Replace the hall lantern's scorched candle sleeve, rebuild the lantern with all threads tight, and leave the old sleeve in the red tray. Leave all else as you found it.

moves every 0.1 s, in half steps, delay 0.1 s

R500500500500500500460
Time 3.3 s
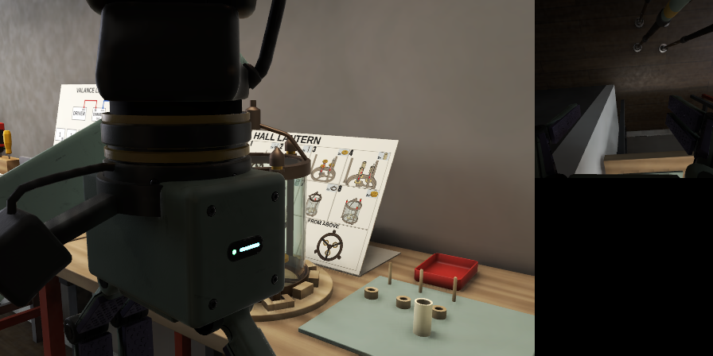C511 R492548303500600500428500569120e479509389

R495494512500506500460
R488486531500514500460
R479472558500526500460
R472460581500538500460e450520556
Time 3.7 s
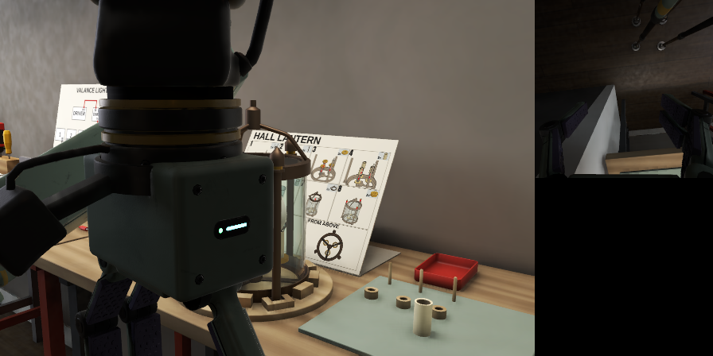C511 R491546307500600500432500574101e478510392

R467452595500544500460e429512563
R463450602502548501460e408500564
R463450602502548501462e392490559
R461448603502550501500e373478552
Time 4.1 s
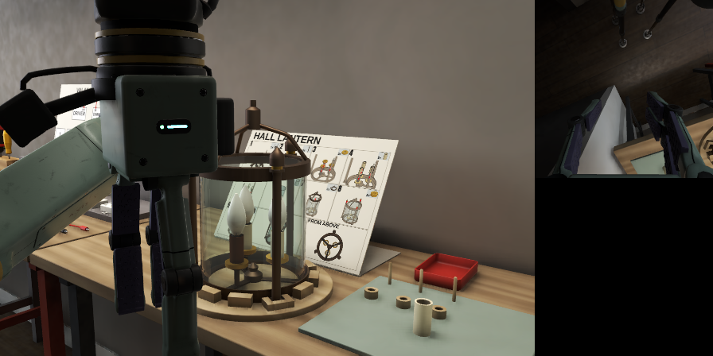C511 R484537326500600499459501591064e464514404

R461448603502550501500e375484543
R461448603502548501500e361478530
R465450600501546502500e343464512
R463452596501546502500e335452490
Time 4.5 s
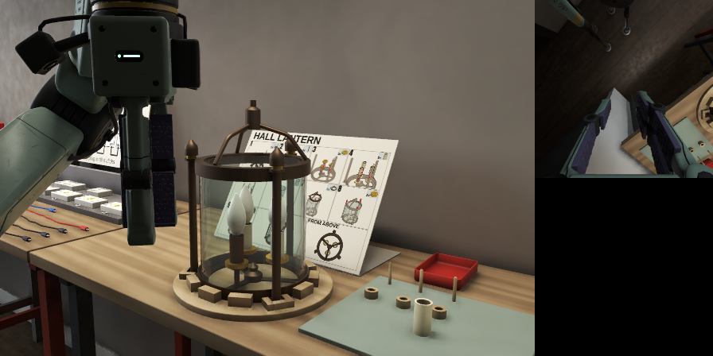C511 R477526348500600499492501600040e438511414

R469460580502538501500e362456478
R479472558502528499500e405466476
R490484530502516499500e451480483
hold
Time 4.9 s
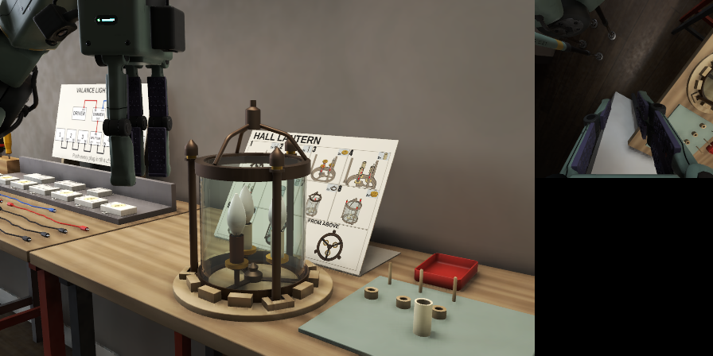C511 R471519362500600499517501599040e410503411

R499500502
hold
hold
B503499503
B511498513
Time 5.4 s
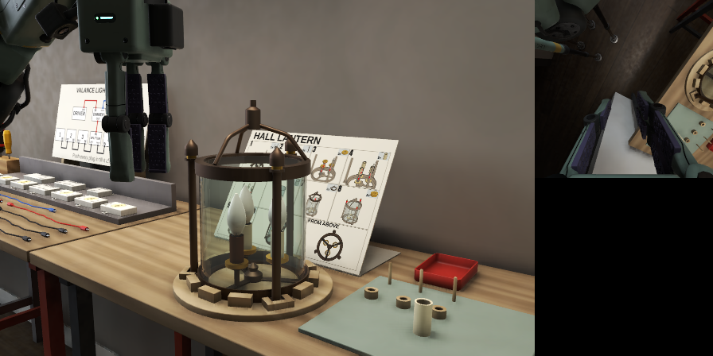C511 R471519363500600500518500598040e408502410

B522496526
B533494538
B542493549
B551492560
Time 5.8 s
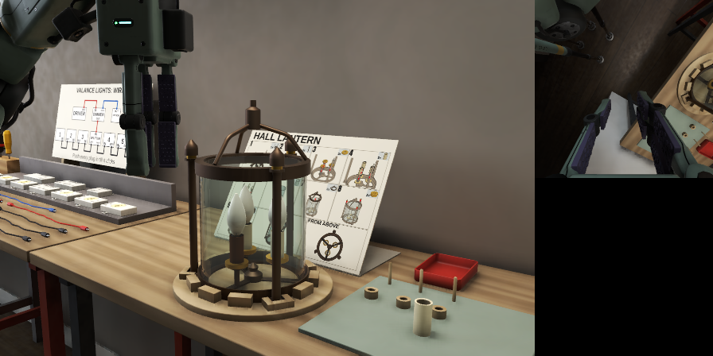C511 R473518373500600500512500599040e407502416

R501500502 B559492569
B563491573
B566491577
B566491578
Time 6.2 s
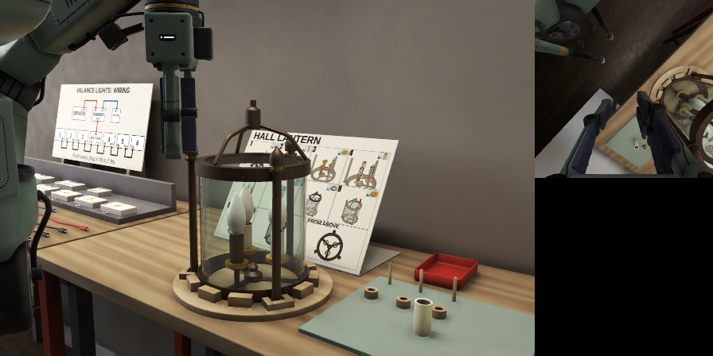C511 R474518404500600500493500600040e401502434

B564491576
B562491573
B556492565
B550493558
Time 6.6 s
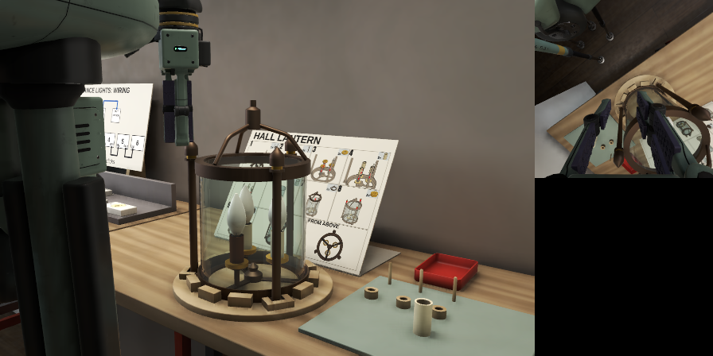C511 R468519440500600500471500596040e390502453

B540494548
B530495536
B519496524
B509498511
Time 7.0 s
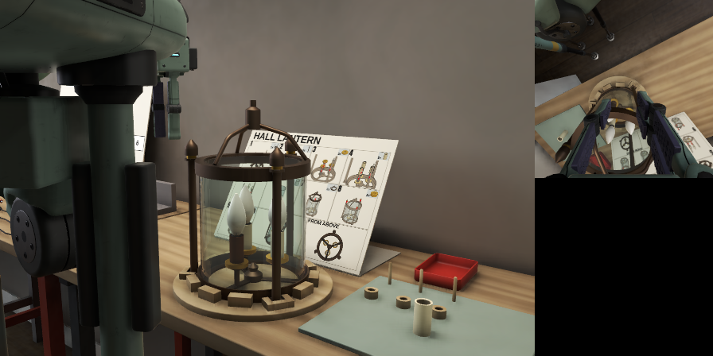C511 R459519462500600500458500591040e381502464

hold
hold
hold
hold
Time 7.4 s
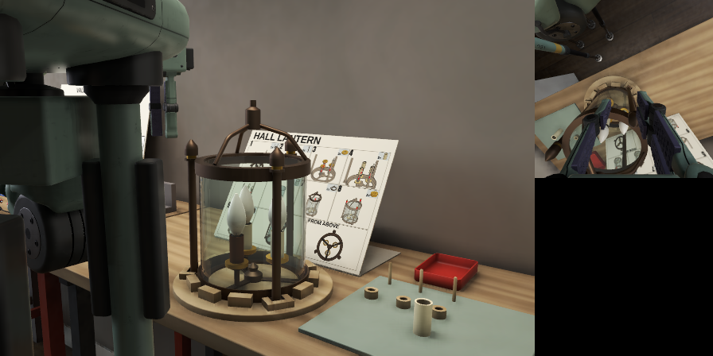C511 R458518464500600500456500590040e379502465

hold
hold
R514502519500506500493
R528504538500510500500
R539508547500514500500
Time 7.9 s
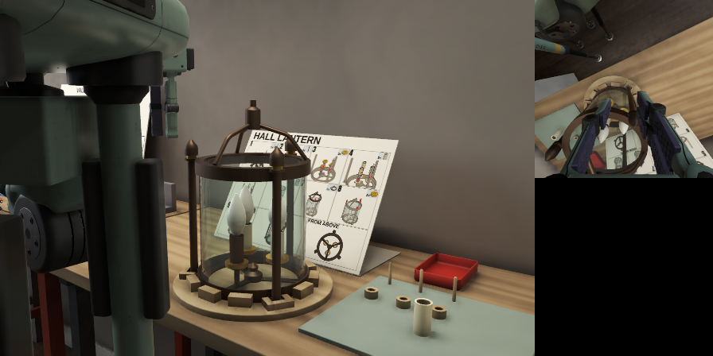C511 R459518465500600500457500590040e380502466

R538514545500514500500e532504530
R528522531500510500500
R513530517
R504532507502502499500
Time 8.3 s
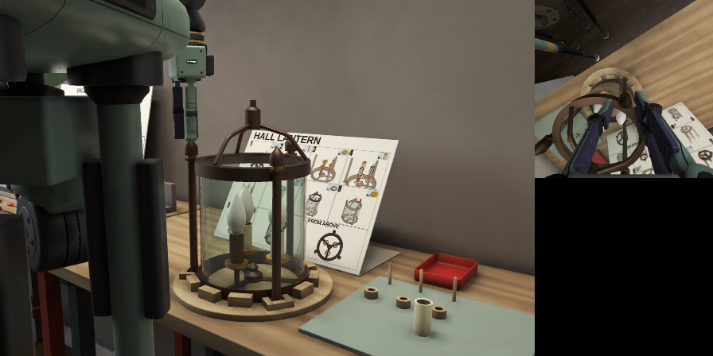C511 R466521474500600499465500594033e387503472

R501528502
R500518500
hold
R500500500
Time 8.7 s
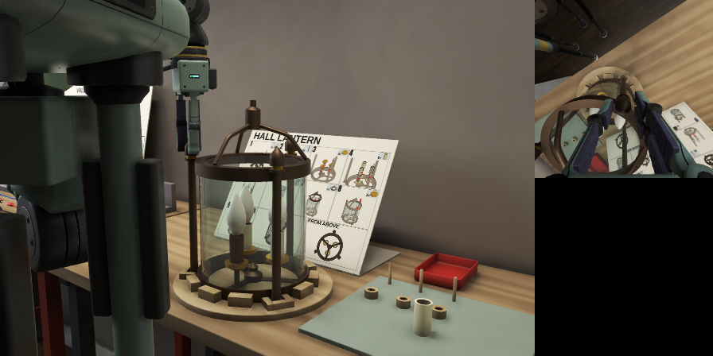C511 R467527475500600500466500594033e386506474

R500498500500500500486
hold
hold
hold
